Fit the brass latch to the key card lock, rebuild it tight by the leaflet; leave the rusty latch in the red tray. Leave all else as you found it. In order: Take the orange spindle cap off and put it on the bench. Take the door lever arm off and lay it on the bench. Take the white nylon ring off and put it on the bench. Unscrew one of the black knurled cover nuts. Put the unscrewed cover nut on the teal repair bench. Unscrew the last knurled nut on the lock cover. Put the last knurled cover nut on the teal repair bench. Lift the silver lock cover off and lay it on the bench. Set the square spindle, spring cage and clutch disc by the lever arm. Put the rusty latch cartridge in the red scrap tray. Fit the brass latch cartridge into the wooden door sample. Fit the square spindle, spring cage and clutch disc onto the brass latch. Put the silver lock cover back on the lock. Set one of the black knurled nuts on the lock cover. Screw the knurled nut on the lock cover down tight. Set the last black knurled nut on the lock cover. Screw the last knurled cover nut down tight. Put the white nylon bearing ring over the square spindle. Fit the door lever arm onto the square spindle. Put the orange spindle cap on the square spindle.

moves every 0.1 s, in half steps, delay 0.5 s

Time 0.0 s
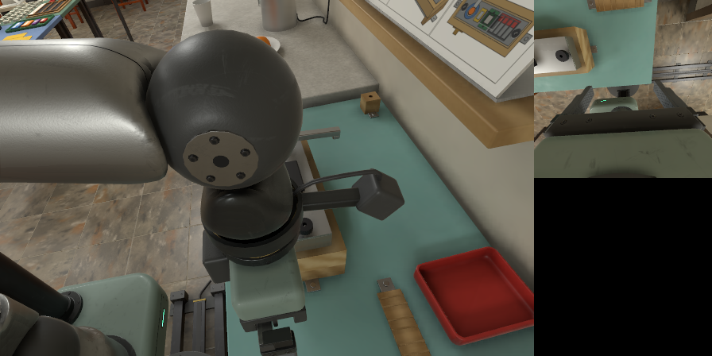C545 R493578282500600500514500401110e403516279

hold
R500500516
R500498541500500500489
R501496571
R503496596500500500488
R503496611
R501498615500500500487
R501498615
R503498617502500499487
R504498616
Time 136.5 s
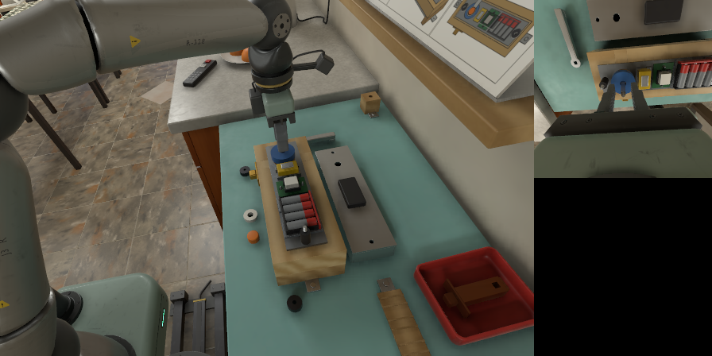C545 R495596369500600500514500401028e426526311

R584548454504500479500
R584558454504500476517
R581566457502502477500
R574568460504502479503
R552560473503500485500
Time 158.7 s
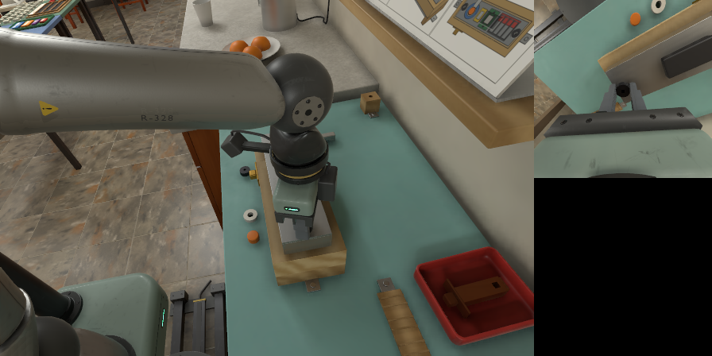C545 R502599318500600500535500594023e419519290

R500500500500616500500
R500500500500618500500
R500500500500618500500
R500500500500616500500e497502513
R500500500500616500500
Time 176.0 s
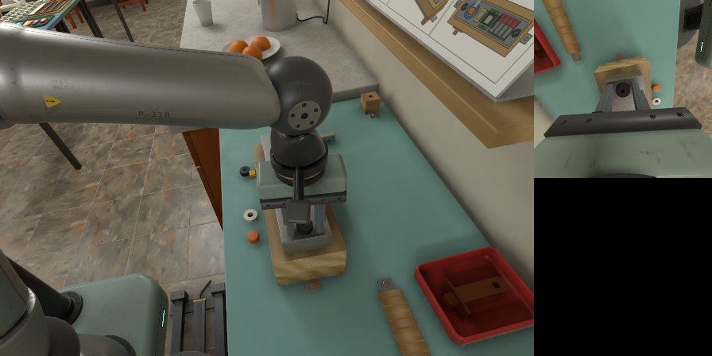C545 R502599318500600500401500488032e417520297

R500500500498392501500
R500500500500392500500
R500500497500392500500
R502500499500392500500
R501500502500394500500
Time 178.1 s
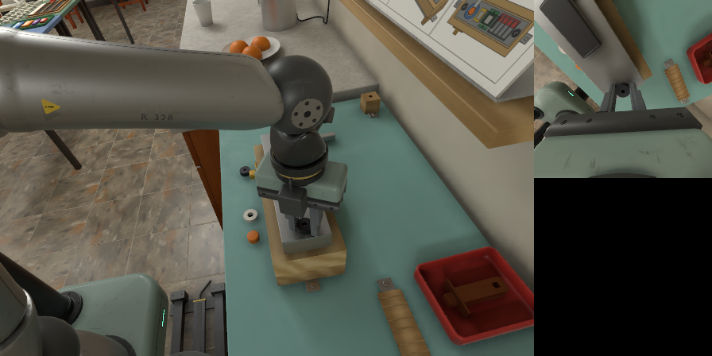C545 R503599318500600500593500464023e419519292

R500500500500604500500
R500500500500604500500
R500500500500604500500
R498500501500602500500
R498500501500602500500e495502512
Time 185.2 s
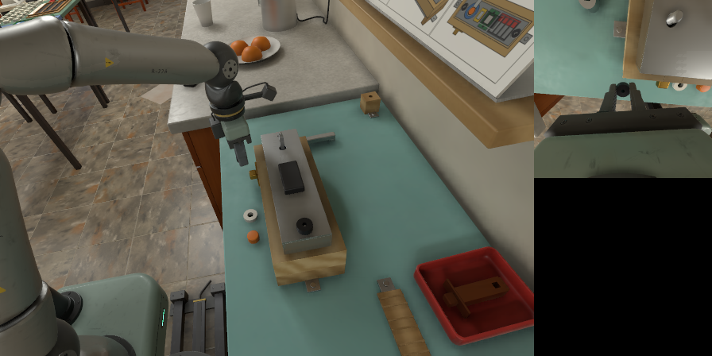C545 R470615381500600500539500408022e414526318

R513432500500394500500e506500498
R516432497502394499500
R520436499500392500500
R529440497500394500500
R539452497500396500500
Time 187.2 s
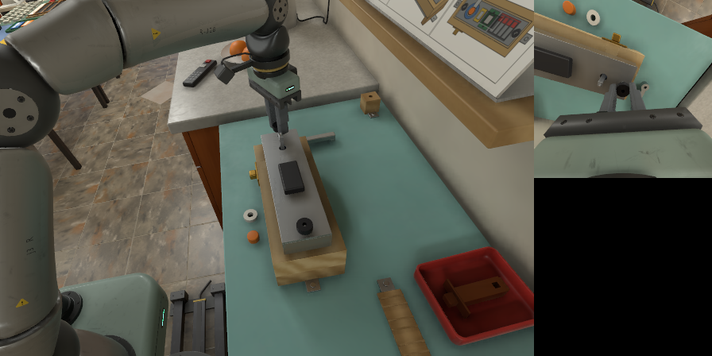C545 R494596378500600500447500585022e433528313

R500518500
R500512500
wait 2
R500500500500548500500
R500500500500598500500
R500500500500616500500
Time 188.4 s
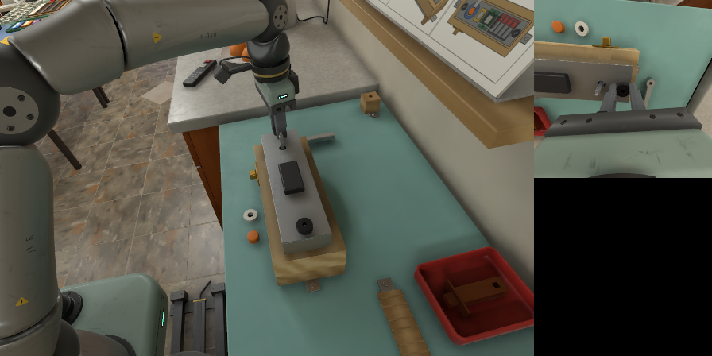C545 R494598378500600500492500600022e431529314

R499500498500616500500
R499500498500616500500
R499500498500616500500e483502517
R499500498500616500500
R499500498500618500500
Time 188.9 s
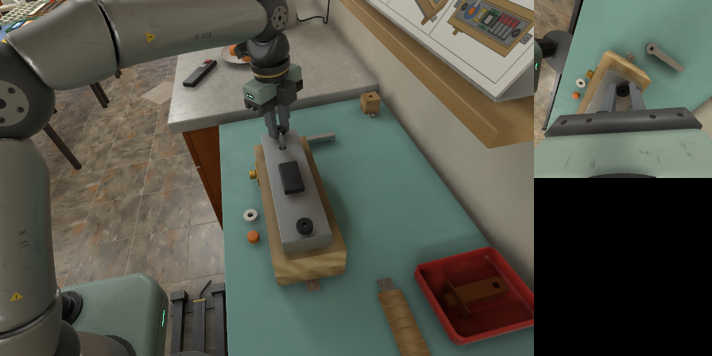C545 R494598378500600500579500561022e428529317

R499500498500618500500
R497500500500616500500
R497500500500616500500e482506520
R497500500500616500500
R497500500500616500500
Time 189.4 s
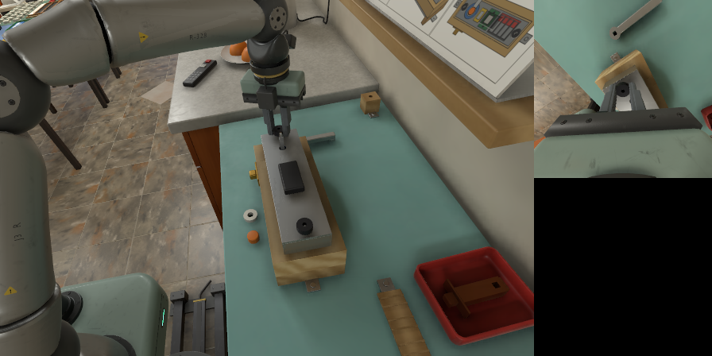C545 R494598378500600500590500457022e425530321

R498500501500616500500
R498500501500616500500e483512524
R498500501500616500500
R498500501500618500500
R500500500500616500500
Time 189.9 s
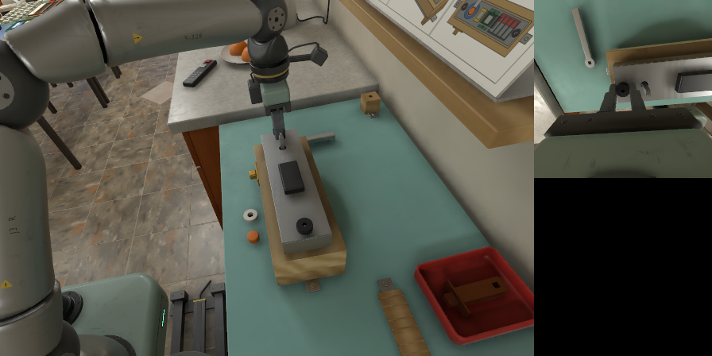C545 R494598378500600500501500400022e421531325

R500500500500616500500e483518530
R500500500500616500500
R500500500500608500500
R500500500500568500500
hold
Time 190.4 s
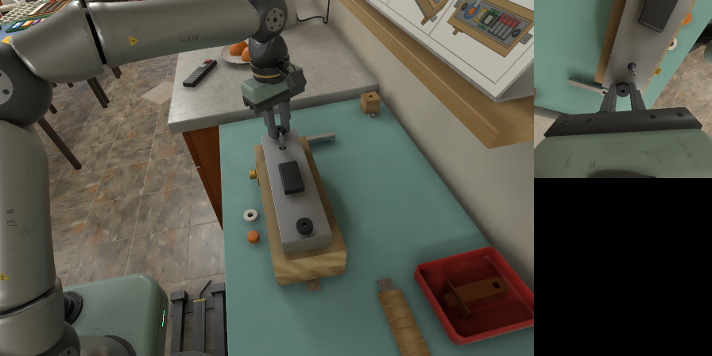C545 R494598379500600500411500454022e417534331

hold
R500500500500500500500
R500500500500502500510
hold
hold
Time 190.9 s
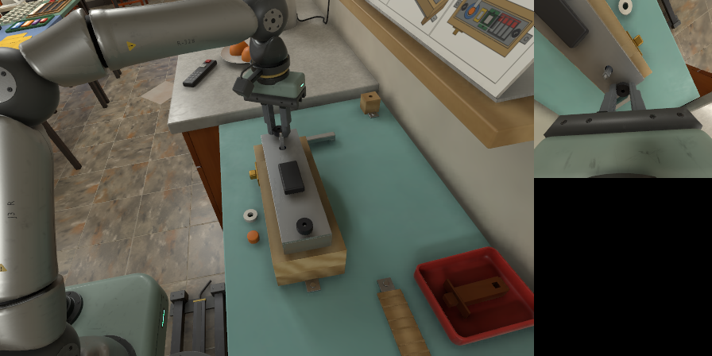C545 R494598379500600500411500546022e413538337

hold
R500500500500490500500
R500500500500450500500
R499500498500408500500
R499500498500388500500e511482476
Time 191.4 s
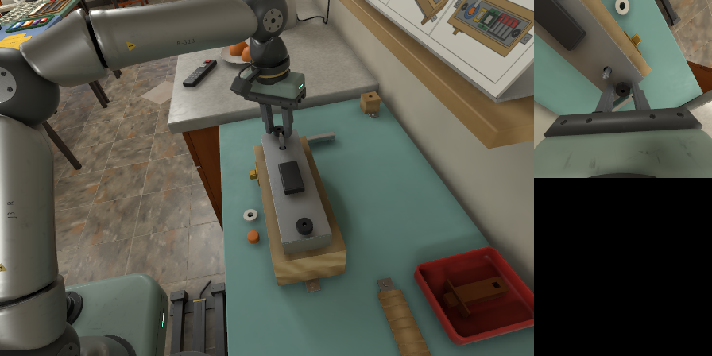C545 R494598379500600500412500547032e413538338

R500500500500384500500
R500500500500384500500
R502500499500384500500
R500500500500384500500
R500500500500384500500e513492481
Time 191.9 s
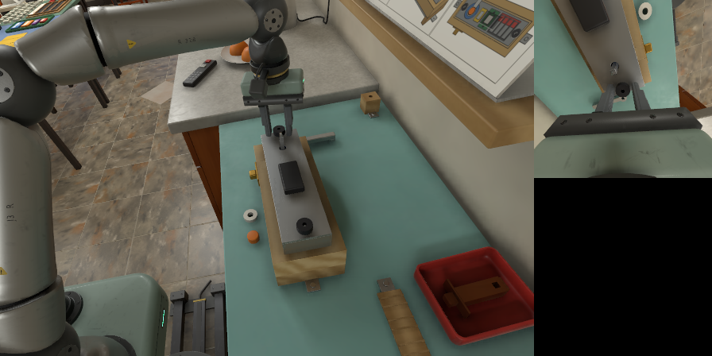C545 R494598378500600500400500490032e415535333

R500500500500384500500
R500500500500384500500
R502498499500384500500
R500500500500384500500
R500500500500382500500e511496488
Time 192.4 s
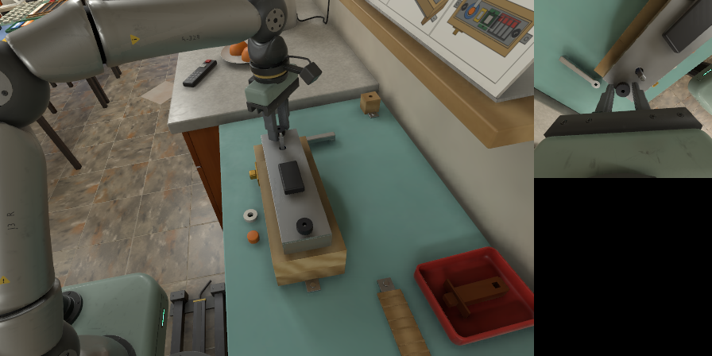C545 R494599378500600500464500407032e420532327

R500500500498384501500
R498500501498384501500
R500500500500384500500
R500500500502384499500
R500500500500384500500
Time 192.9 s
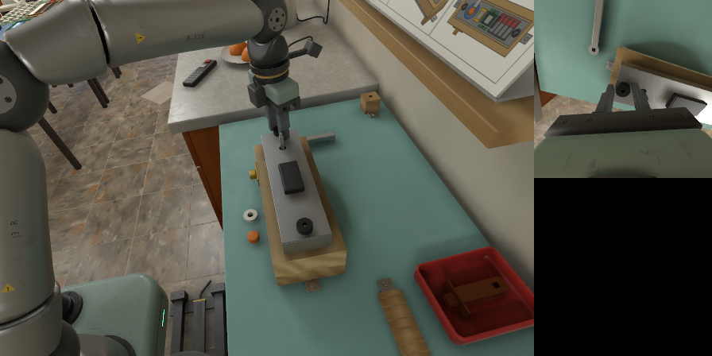C545 R494599378500600501559500419032e423530322

R500500500500384500500e511500491
R500500500500384500500
R500500500500384500500
R502500499500384500500
R500500500500384500500
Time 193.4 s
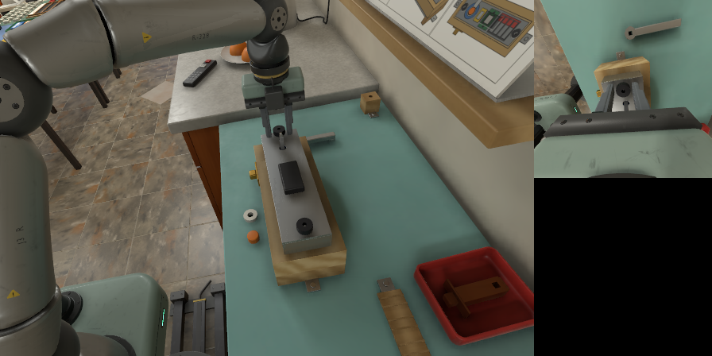C545 R494599378500600500596500527032e428529318

R500500500500384500500e508498491
R500500500500384500500
R498500501500392500500
R502500499500432500500
R500500500500476500500
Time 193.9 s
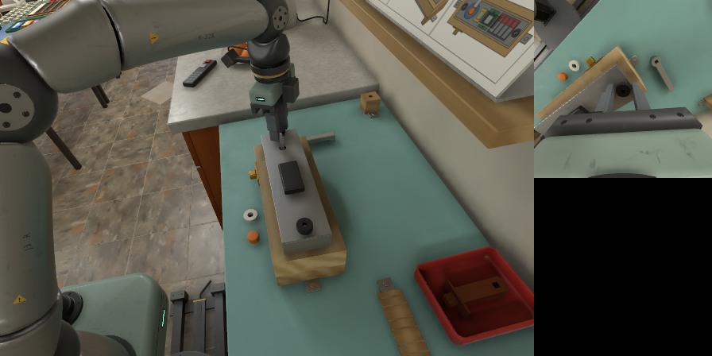C545 R494599378500600500529500596032e430529315

hold
hold
R500500500500502500482
hold
hold
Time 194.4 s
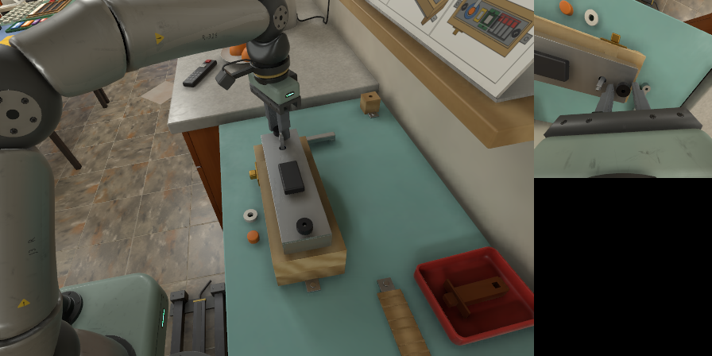C545 R494599378500600500447500585032e433529312

R500500500
R500500500500508500500
R500500500500548500500
R500500500500592500500
R500500500500612500500
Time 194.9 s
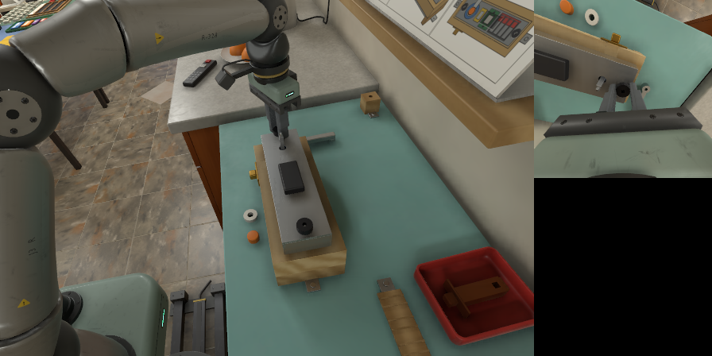C545 R494599378500600500447500585023e433529313

R500500500500616500500e484500515
R500500500500616500500
R500500500500616500500
R500500500500616500500
R500500500500618500500
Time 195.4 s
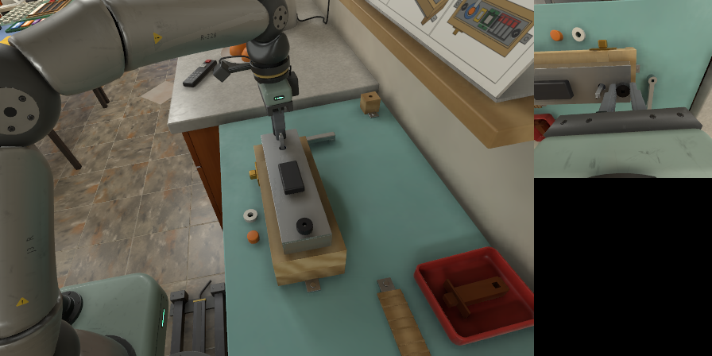C545 R494599378500600500491500600023e432529313

R499500498500616500500e483502514
R499500498500616500500
R499500498500616500500
R499500498500616500500
R499500498500616500500
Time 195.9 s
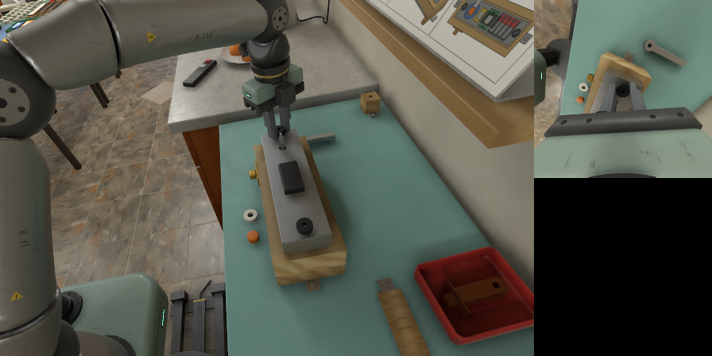C545 R494599379500600500585500552023e429529317

R499500498500618500500e482506520
R499500498498618501500
R499500498498616501500
R499500498500616500500
R499500498500616500500
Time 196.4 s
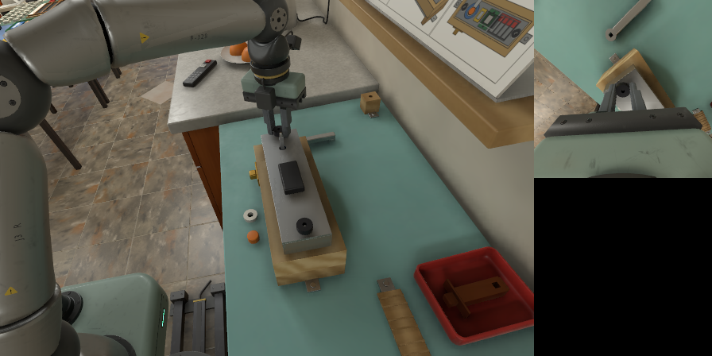C545 R494599379500600501585500447023e425530320

R499500498500616500500e482510522
R499500498500616500500
R499500498500616500500
R500500500500616500500
R500500500500616500500
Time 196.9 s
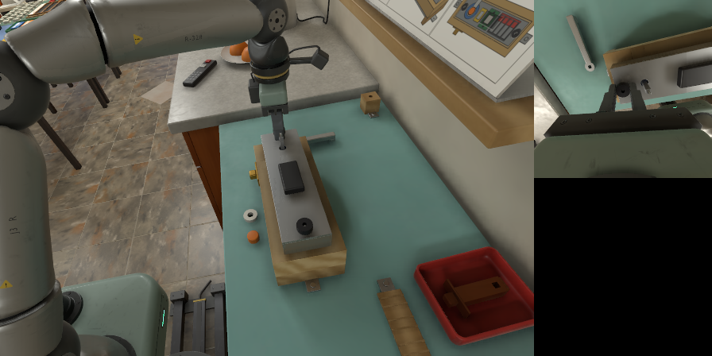C545 R494599378500600500490500400023e421531325

R500500500500618500500e481516531
R500500500500618500500
R500500500500608500500
R500500500500566500500
R500500500500524500500
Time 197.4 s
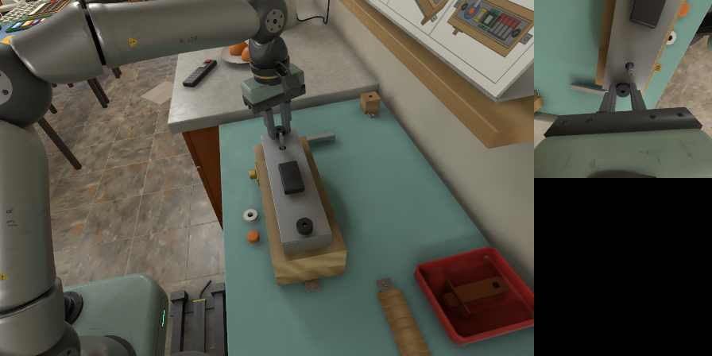C545 R494599378500600500407500464023e417534331

hold
hold
R500500500500498500510
R500500500500498500509
R500500500500492500500
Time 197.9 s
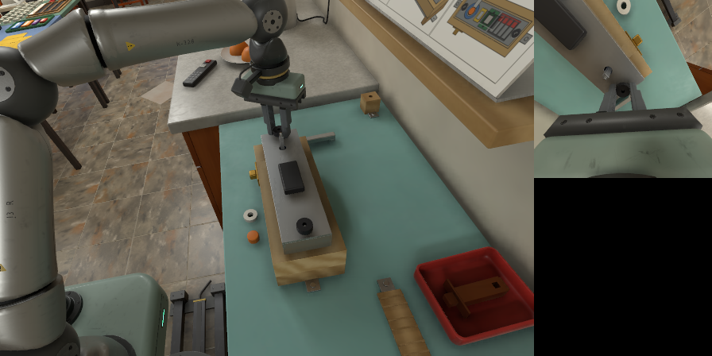C545 R494599378500600500411500547023e413538337

R500500500500452500500
R500500500500408500500
R499500498500388500500e515486477
R500500500500384500500
R500500500500382500500
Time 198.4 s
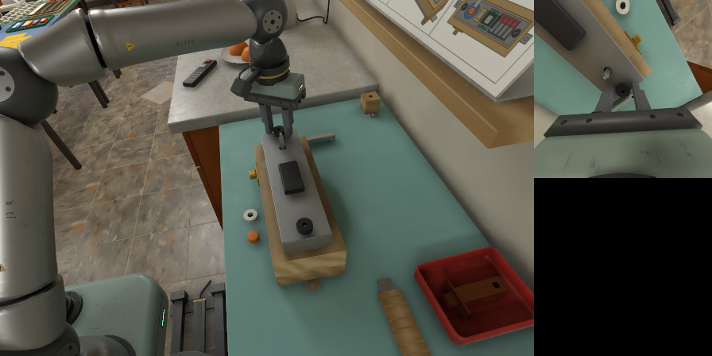C545 R494599378500600500411500546032e413538337

R502498499500384500500
R500500500500384500500
R500500500500384500500e513490484
R500500500500384500500
R498500501500384500500
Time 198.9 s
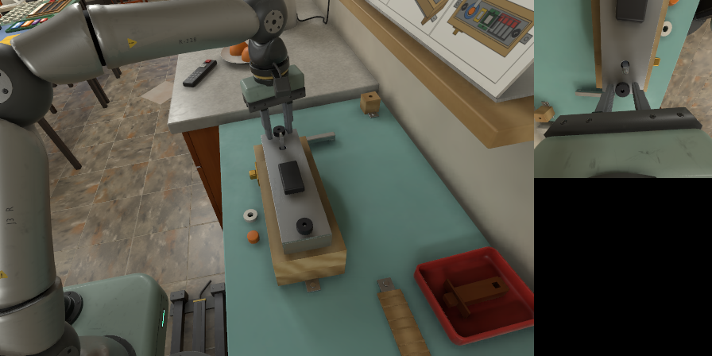C545 R494599379500600500409500458032e416535332

R502500499500384500500
R500500500500384500500
R500498500500384500500
R500498500500384500500e511498488
R500500500500384500500
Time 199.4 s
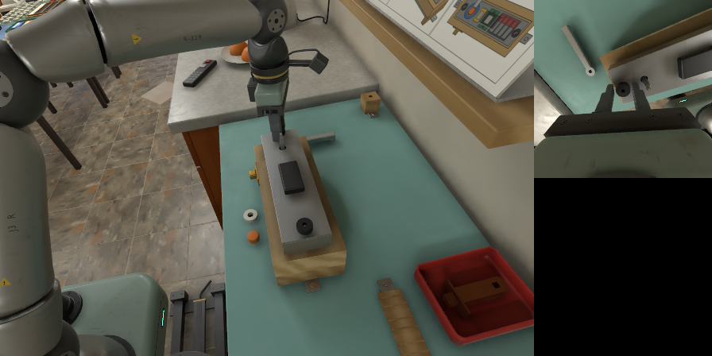C545 R494599379500600500497500400032e421531326

R500502500500384500500
R500500500500384500500
R500500500500384500500
R500500500500384500500
R500500500500384500500e508498491
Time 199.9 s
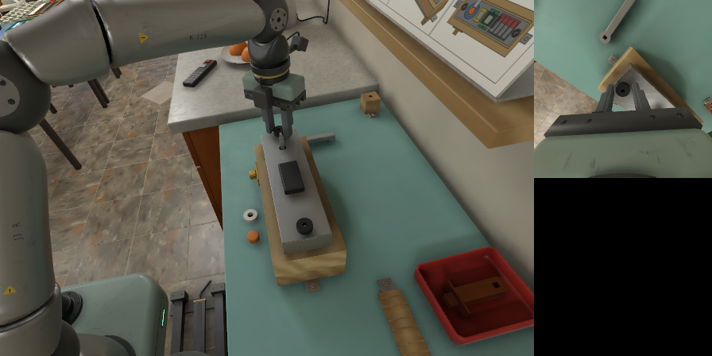C545 R494599378500600500588500452032e425530321

R500500500500384500500
R500500500500384500500
R502500499500382500500
R500500500500384500500
R500500500500384500500e508500491
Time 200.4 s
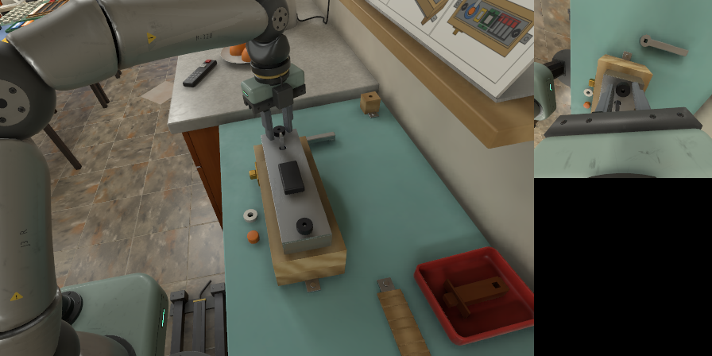C545 R494599378500600500582500557032e429529317

R500500500500392500500
R498500501500432500500
hold
hold
R502500499500500500500
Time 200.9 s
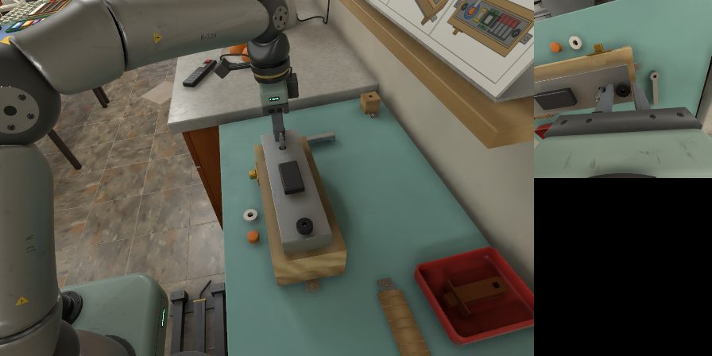C545 R494599378500600499486501599032e432529314

hold
R500500500
R500500500500500500481
hold
hold
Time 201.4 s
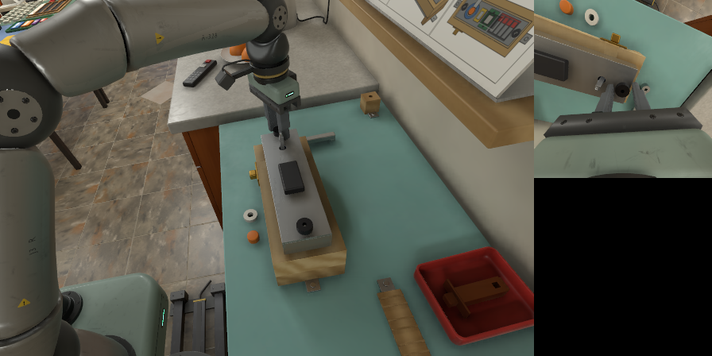C545 R494599379500600499447501585032e433529313

hold
R500500500500508500500
R500500500500550500500
R500500500500594500500
R500500500500612500500
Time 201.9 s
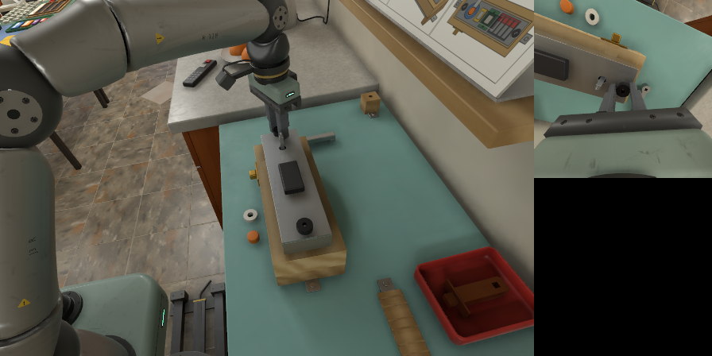C545 R494599378500600499447501585023e433529313

R500500500500616500500e483500514
R500500500500618500500
R500500500500616500500
R500500500500616500500
R500500500500616500500
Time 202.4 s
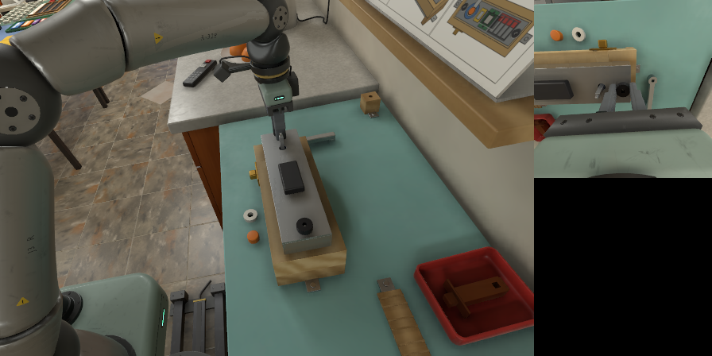C545 R494599378500600499502501600023e432529314

R500500500500616500500
R500500500500616500500e481502515
R500500500499616498500
R500500500499618498500
R500500500500616500500
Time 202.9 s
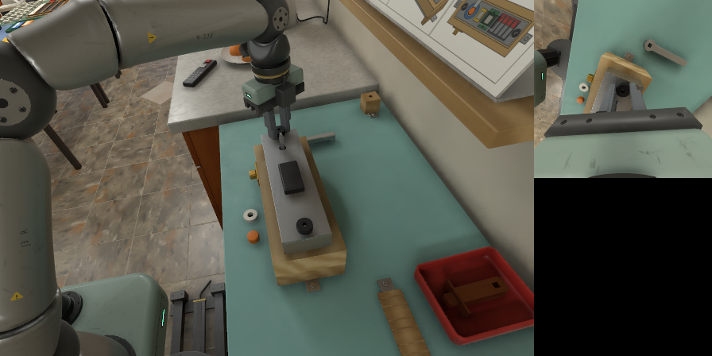C545 R494599378499600500585501552023e429529317

R500500500500616500500
R500500500500616500500e483506517
R500500500500616500500
R500500500500616500500
R500500500500616500500
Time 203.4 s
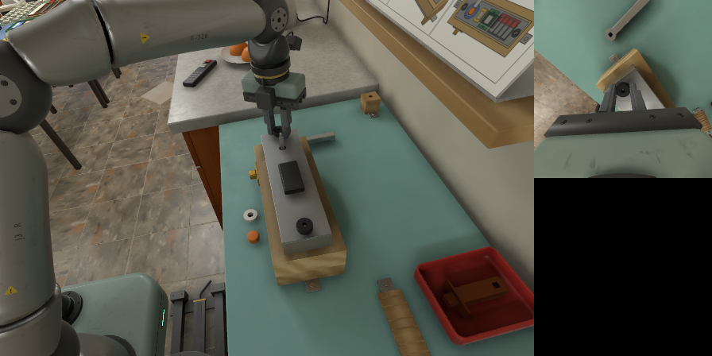C545 R494599378500600500578500438023e425530321

R500500500500616500500e482510522
R500500500500618500500
R500500500500616500500
R500500500500616500500
R500500500500616500500
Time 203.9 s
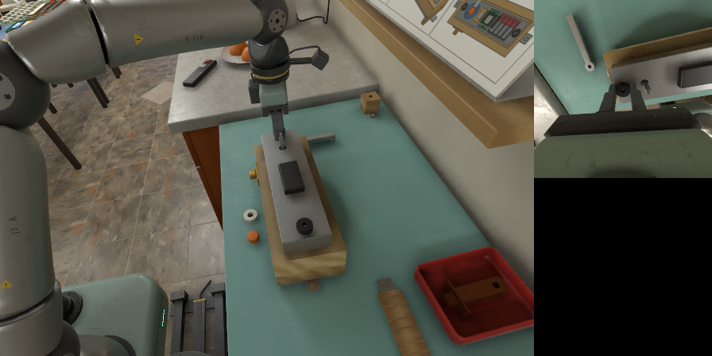C545 R494599378500600500480500402023e421531326

R499500498498616501500e481518531
R499500498498616501500
R500500500500608500500
R500500500500568500500
R500500500500524500500
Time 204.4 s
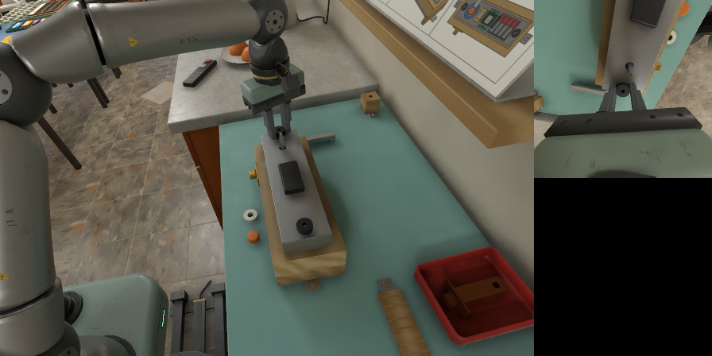C545 R494599378500600500403500475023e416534332

hold
hold
R500500500500500500510
R500500500500500500508
hold
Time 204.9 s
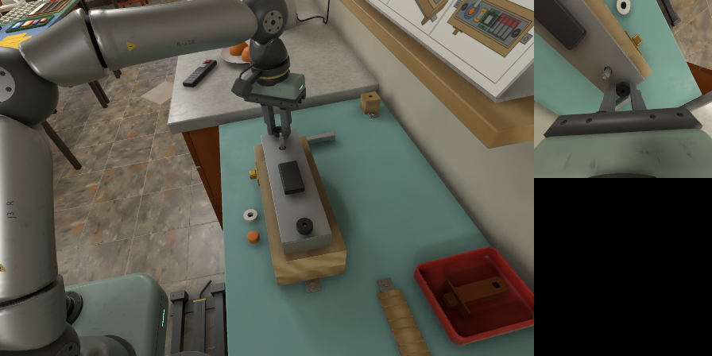C545 R494599378500600500412500547023e413538337

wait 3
R500500500500474500500
R500500500500426500500
R499500498500394500500
R499500498500384500500e512486477
R500500500500384500500
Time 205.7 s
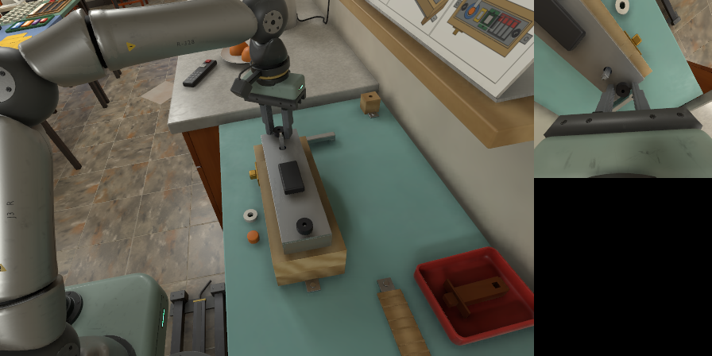C545 R494599378500600500412500547031e413538337

R501500502500384500500
R500498500500384500500
R500500500500384500500
R500500500500384500500
R500500500500384500500e513492484
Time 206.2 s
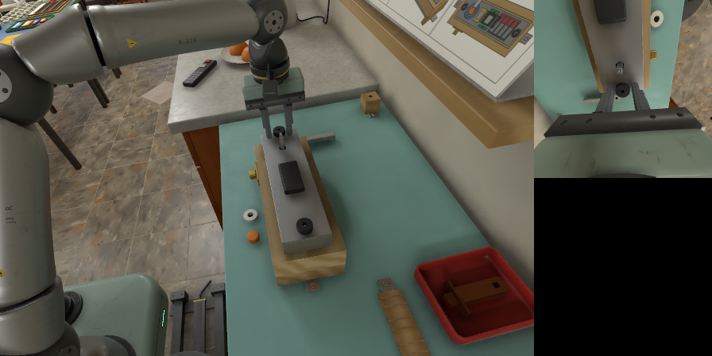C545 R494599378500600500402500479031e416535332

R498500501500382500500
R500500500500382500500
R502500499500384500500
R500500500500384500500
R498500501500384500500e510498490
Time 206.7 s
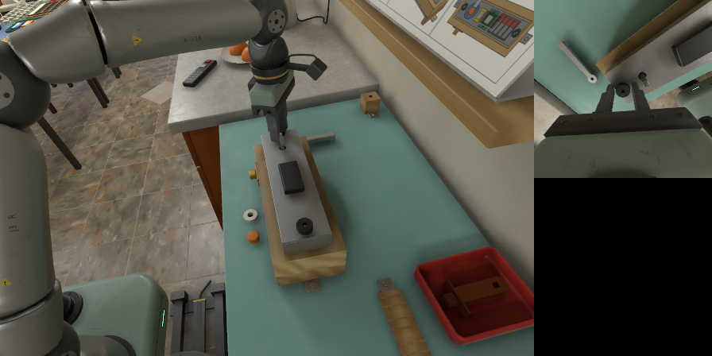C545 R494599378500600500485500401031e421531325

R500500500500384500500
R500500500500384500500
R502500499500384500500
R499498498500384500500
R500500500500384500500
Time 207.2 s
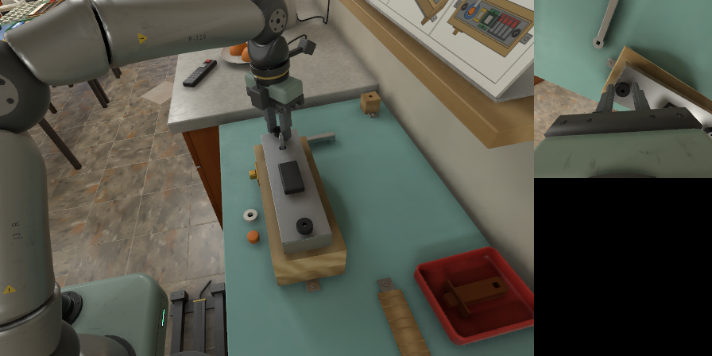C545 R494599378500600500576500434031e425530321

R500500500500384500500
R500500500500384500500e508498494
R500500500500384500500
R500502500500384500500
R500500500500384500500
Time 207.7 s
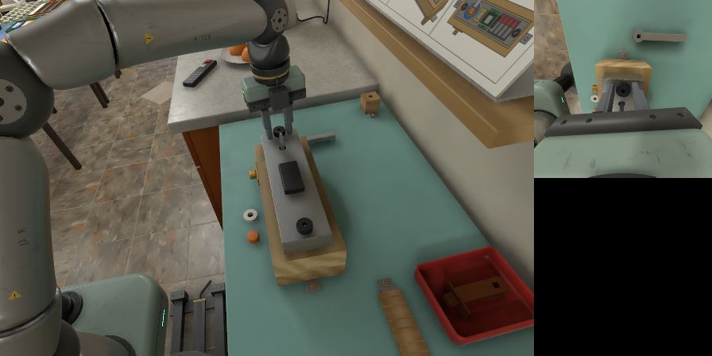C545 R494599378500600500592500538031e428529317

R500500500500384500500
R500500500500410500500
R500500500500456500500
hold
hold
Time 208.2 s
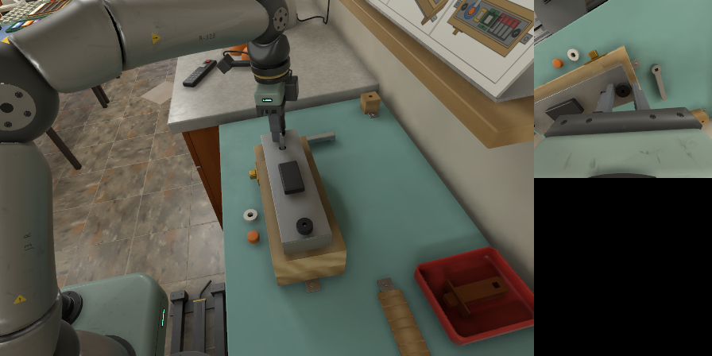C545 R494599378500600500507500600031e431529314

hold
R500500500500502500482
hold
hold
hold
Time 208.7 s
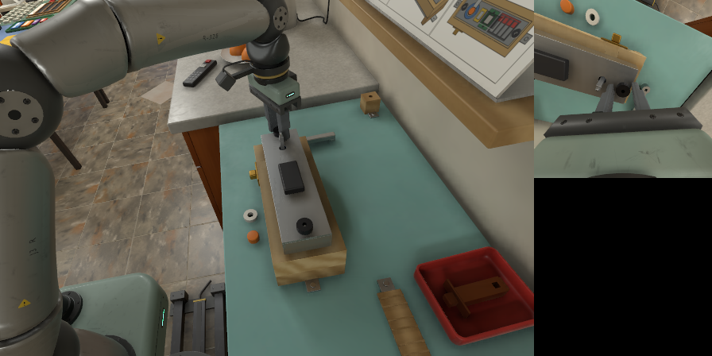C545 R494599378500600499446501584031e434529312

R500500500500526500500
R500500500500572500500e488500510
R500500500500606500500
R500500500500616500500
R500500500500616500500
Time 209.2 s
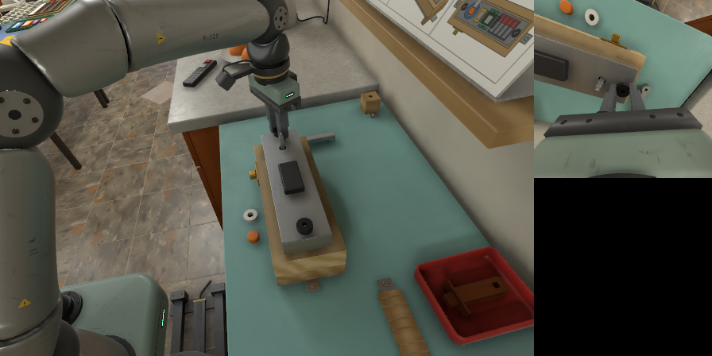C545 R494599378500600499447501585022e434529312

R500500500500616500500
R500500500500616500500
R500500500500616500500e483502514
R500500500500616500500
R499500498499616498500
